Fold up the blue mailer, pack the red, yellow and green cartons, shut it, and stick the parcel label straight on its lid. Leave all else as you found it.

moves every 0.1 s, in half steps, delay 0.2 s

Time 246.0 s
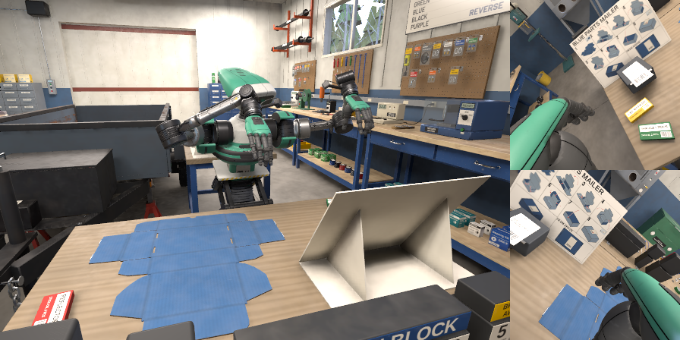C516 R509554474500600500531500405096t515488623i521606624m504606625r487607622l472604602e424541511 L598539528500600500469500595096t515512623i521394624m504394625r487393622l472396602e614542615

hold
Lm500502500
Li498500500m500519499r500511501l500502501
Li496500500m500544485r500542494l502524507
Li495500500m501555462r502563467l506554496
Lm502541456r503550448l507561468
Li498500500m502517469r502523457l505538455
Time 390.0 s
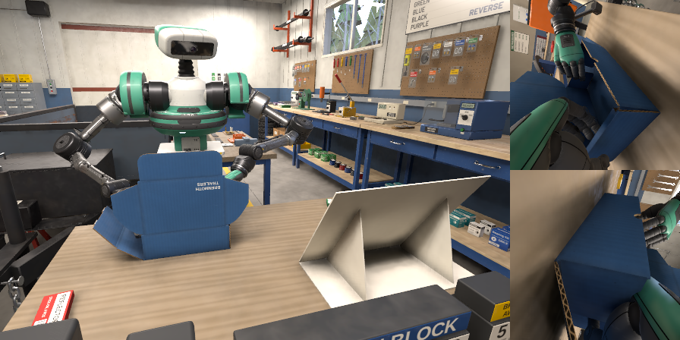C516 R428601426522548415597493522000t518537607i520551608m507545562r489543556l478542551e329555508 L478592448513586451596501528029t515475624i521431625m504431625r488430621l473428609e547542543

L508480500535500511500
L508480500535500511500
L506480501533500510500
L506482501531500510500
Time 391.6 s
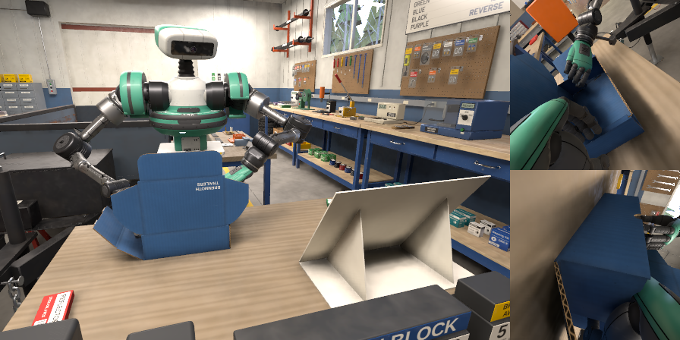C516 R428601426522549416597494522000t519536607i520552608m507545562r489543556l478542551e329554508 L482588452498600500596502528029t515475624i521432625m504431625r488430621l473428609e544539531

R495424513527500503500t500493501i499510500m500499503r500499502l500499501 L502512500i500498501
R495436515531500504500t499488500i498516499m500498507r501497503l501498505
R493452514535500503500t498485499i497518499m500498507r500498506l500499504 Li499497501m500498501
R492462510537502501500t497484502i497517500m500499507r500499504l501498504 Li499496501
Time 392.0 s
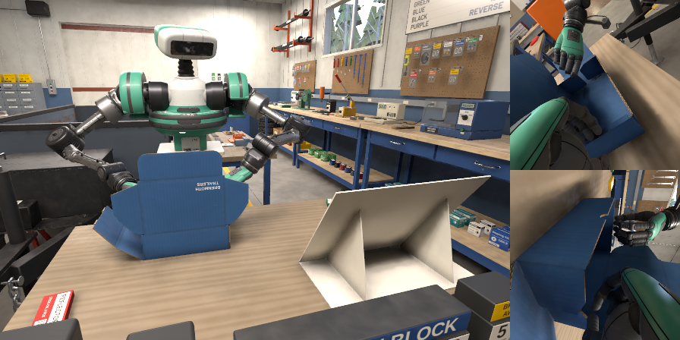C516 R426589429520564426598493520008t518529608i519561608m507544565r490541557l478541552e325546504 L482588452497600500596503528028t515475624i521433625m504432625r488430621l473428609e543539531

R489468508536504499500t498490501i498511500m500500505l501499504 Li499496502
R489470508537504501500t499496500r500500502l501499504 Lm500498501
R491472508539502500500m500501502r500500502
R491472506539502500500r500500502 Li499495501
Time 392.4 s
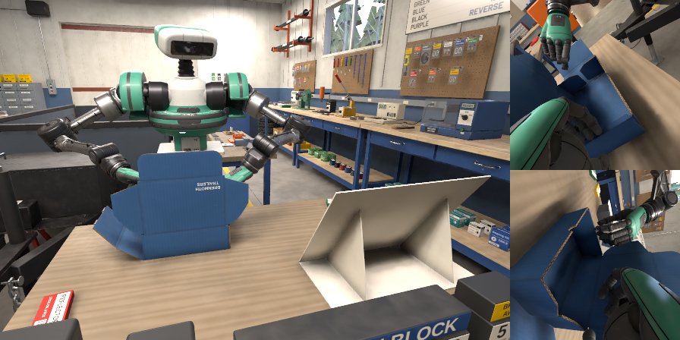C516 R424583432519579442598489516030t516515608i516577608m507543573r490540562l479539557e323541501 L482588452497600500596503528029t515475624i521432625m504431625r488430621l473428609e543539531

R491472506539502500500r500500502l500500501
R489472506537504501500r500500502
R489472506537504501500r500500502 Li500494501m499499500
R489474506537504501500
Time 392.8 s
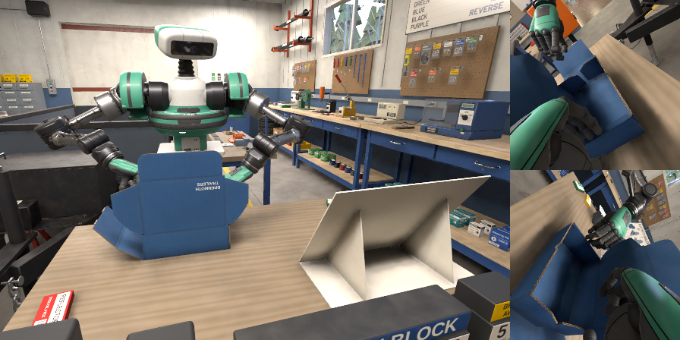C516 R421577435518593469598485510030t516516607i516578607m507544574r490540565l478539559e325538496 L482588452497600500596503528029t515475624i521432625m504430625r488430621l473428609e544539531

R491476506535502501500
R493478506533502499500
R495484503524502499500 Li500494501
R496490501516502501500 Li499493501m501499501
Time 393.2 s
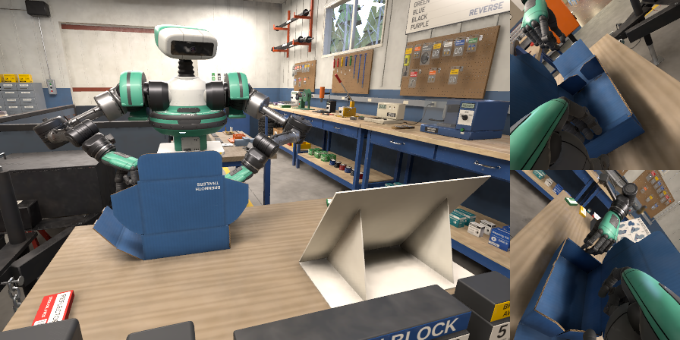C516 R419572437517598490598483504030t516516607i516578607m507544574r490540566l478539559e326537494 L482588452497600500596503528029t515475624i521432625m503430625r488430621l473428609e544539531

hold
R500500498 Lm501500501
R500502498502500500500
R500500498
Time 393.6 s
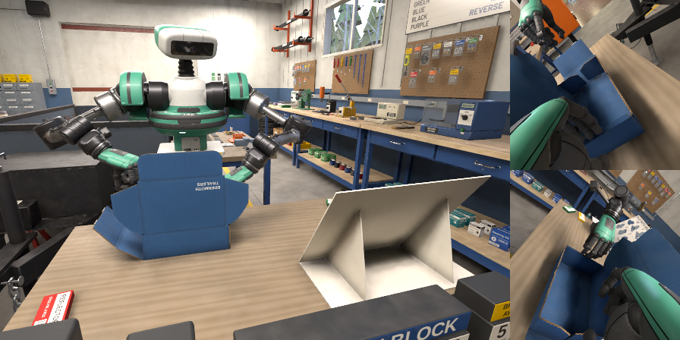C516 R419570438517599500599483502030t516516607i516578607m507544574r490540566l478539559e328537492 L482588452497600500596503528030t515475624i521431625m504430625r488430621l473428609e544539531

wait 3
Rt500499501i500501502m500500501 Lm499500500
Rt501496508i500507510m499501512r500500503l501500501 Li500493501
Rt502487515i502517517m498511533r499501525l501498514
Rt499478514i503521513m498541546r497526550l499510538
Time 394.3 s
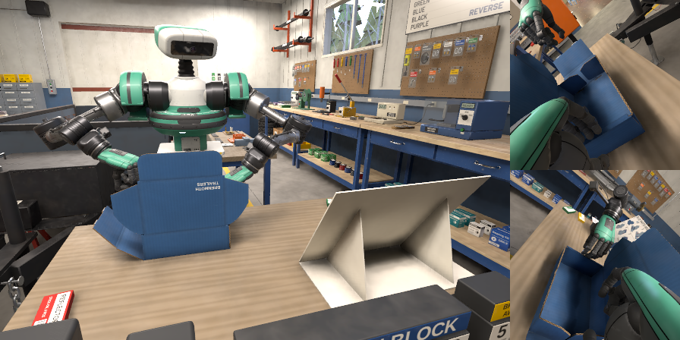C516 R419570438517598501598483501031t516515608i516579609m507544575r490540566l478539560e328537492 L482588452497600500596503528030t515475624i521431625m504430625r488430621l473428609e544539531

Rt498478507i505515506m498554537r497556550l494541546 Lm501500500
Rt499487501m500544516r499557529l490562528
Rt500495500i502504500m500524502r500540506l492551506
Rt500497499i501503499m500513499r500518498l500524495
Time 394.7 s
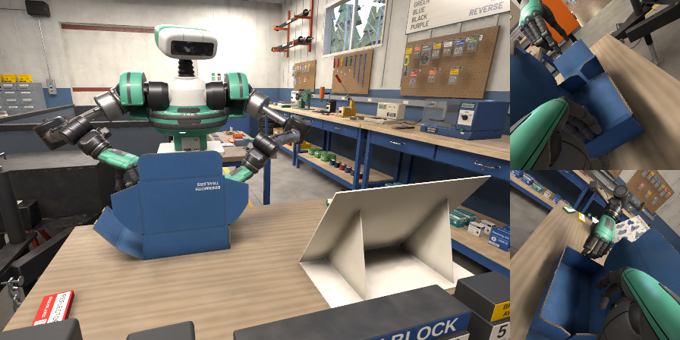C516 R419570438517598501598483501089t515492624i520603625m504588625r487577622l475562607e328537492 L482588452497600500596503528030t515475624i521431625m504431625r488430621l473428609e544539531

Rm500507500r500509498l502508496
Rl501506497
Ri500503499l500503498
Rl500502499
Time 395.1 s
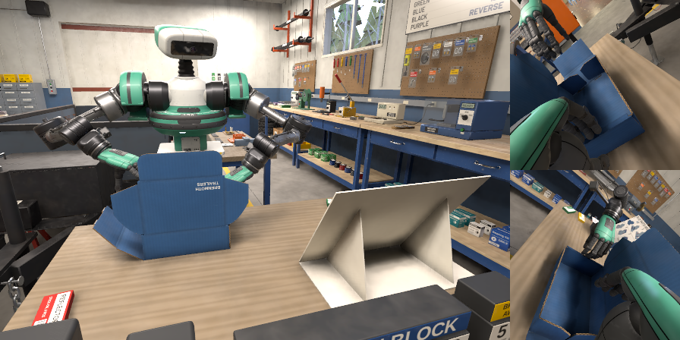C516 R419570438517598501598483501096t516488623i521602625m504606625r487606622l472600604e328537492 L482588452497600500596503528030t515475624i521431625m504431625r488430621l473428609e544539531

Rl500501499
hold
Li500494502m499500500
Rl501499501
hold
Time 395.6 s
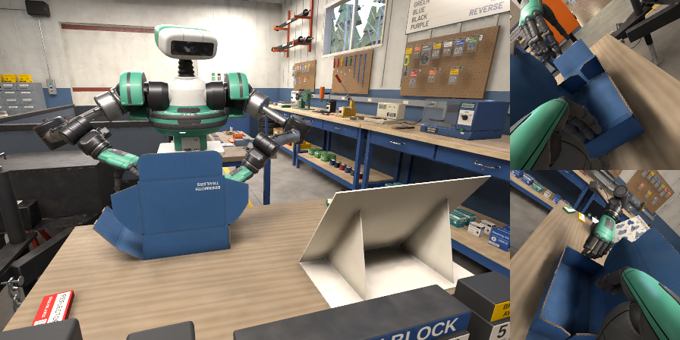C516 R419570438517598501598483501096t516487623i521605625m504606625r488606621l472604602e328537492 L482588452497600500596503528030t515475624i521431625m504431625r488430621l473428609e544539531

Rl500499501
Rl500501500
Lm501500500
Li500493501
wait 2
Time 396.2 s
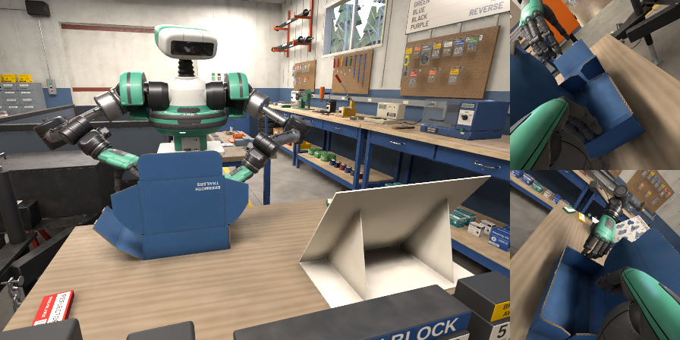C516 R419570438517598501598483501096t515487623i521605625m504606625r488606621l473603603e328537492 L482587452497600500596503528030t515475624i521431626m504431625r488430621l473428609e544539531

hold
Li500493500
hold
hold
hold
hold
Li500494502m499500500
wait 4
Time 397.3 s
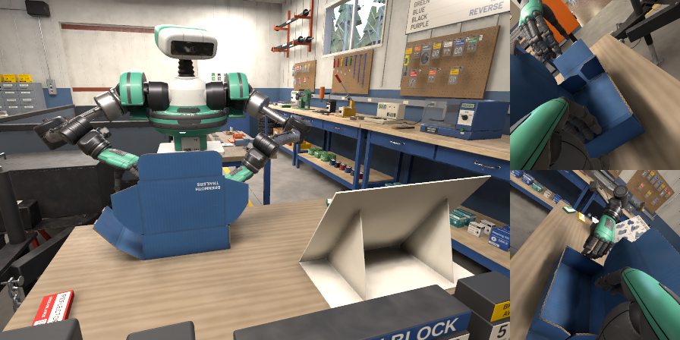C516 R419570438517598501598483501096t515487623i521605625m504606625r488606621l473603603e328537492 L482588452497600500596503528030t515475624i521431625m503431625r488430621l473428609e544539531

hold
R496504503498498502500t500509502i500497501m500497500r500497500l500497502
R493506506499494506500t500515502i500491501m500491500r500491500l500493504
R493506508500494508500t500517501i500488500m500488500r500488500l500490505
R493504506500494508500t500513500i500490499m500488500r500488500l500490504
R493506508501494506500t499512500i500491499m500488500r500488500l500490503
R491506508501494506500t499513500i500488500m500488500r500488500l500489501
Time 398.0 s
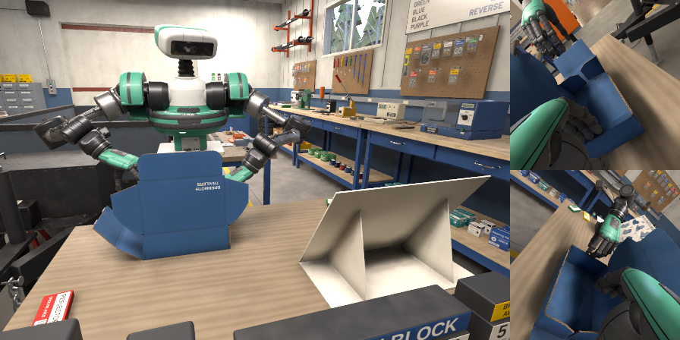C516 R417571440513599501599487505076t516503624i521593626m504596625r488596621l472594607e328537492 L482588452497600500596503528030t515475624i521431625m503431625r488430621l473428609e544539531

R491506508499494506500t500509500i500487500m500488500r500488500l500488500
R493504508500492508500t500505500i500489500m500488500r500489500l500495500
R493506508500492508500t500503500i500495500m500495500r500495500l500496500
R493506506499494506500i500497500m500496500r500496500
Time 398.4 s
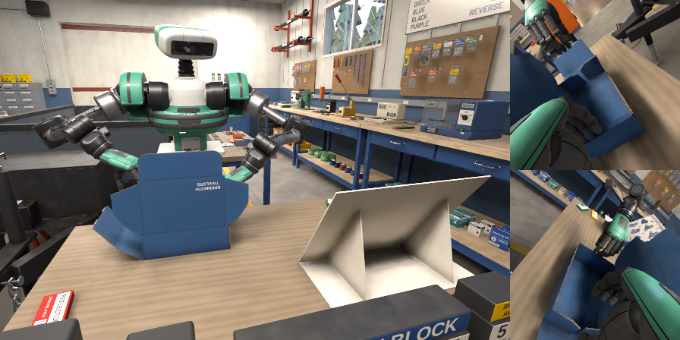C516 R415572442509600501599491510048t515516624i521579625m504581625r488581621l473579609e327536492 L482588452497600500596503528030t515475624i521431625m503431625r488430621l473428609e544539531

R491506508499494506500t500503500m500499500
R491506508502494508500t501514497i500492499m500495499
R493508506501494506500t500503500i500498500m500499500
R497510505501496504500t500497500i500501500
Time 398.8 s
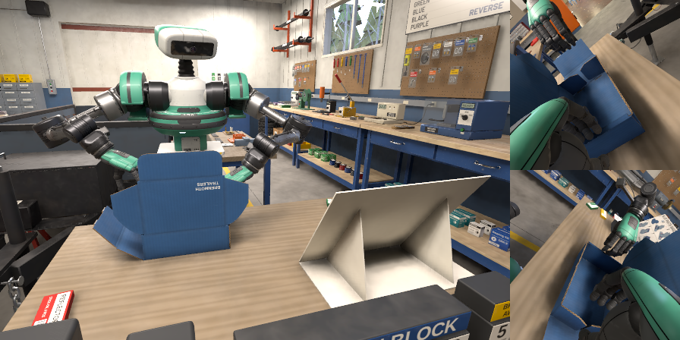C516 R414573444503600501599497515040t515520624i521575625m504575625r488575622l472577609e327536491 L482588452497600500596503528030t515475624i521431625m503431625r488430621l473428609e544539531

R498516502i500504501 Li500494502
R500520500500498502500
R500522498
R500522498
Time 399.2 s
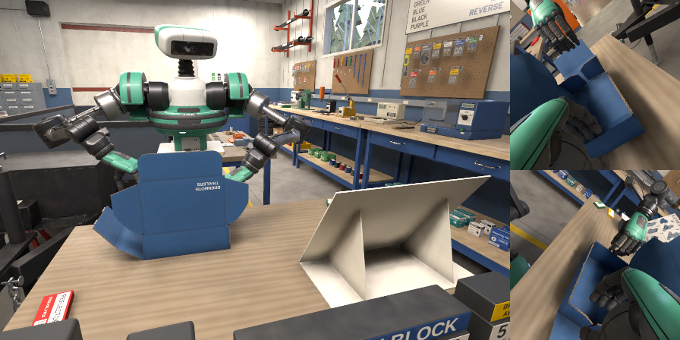C516 R413575445501600501599499517038t515521624i521574625m504574625r488575622l472577609e327536491 L482588452497600500596503528030t515475624i521431625m503431625r488430621l473428609e544539531

R500522498
R500522498
R502526498 Li500493500
R502530498
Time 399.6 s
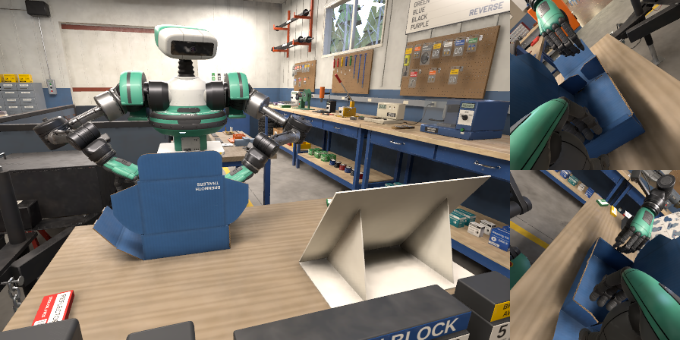C516 R413580445500600501598500518040t515519624i521575626m504574625r488575622l472577609e328537492 L482587452497600500596503528030t515475624i521431626m503431625r488430621l473428609e544539531

R500530498
R500528498
R500526498
R502522498
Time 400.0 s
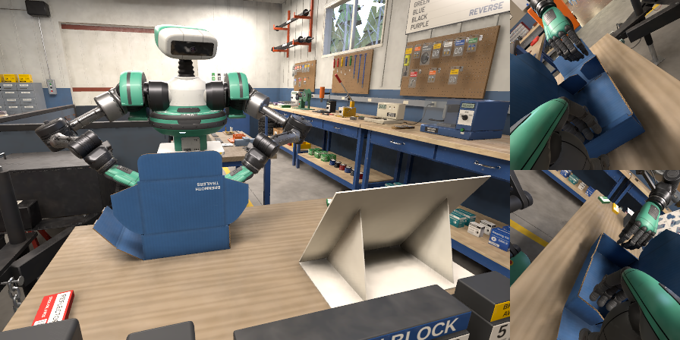C516 R412586445500600501598500518040t515519624i521575626m504574625r488575622l472577609e328539493 L482588452497600500596503528030t515475624i521430625m503431625r488430621l473428609e544539531

R501516496
R503514493 Li499494502
R500516490
R500518488 Li500495502
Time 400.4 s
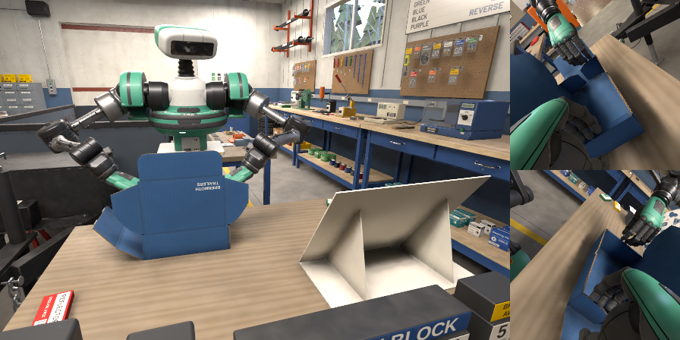C516 R413590445500600501598499518040t515519624i521574626m504573624r488575622l472577609e329540493 L482588452497600500596503528030t515475624i521430625m503431625r488430621l473428609e544539531

R500520488
R498520490m499502502
Rm499503502
R496518493m499504502
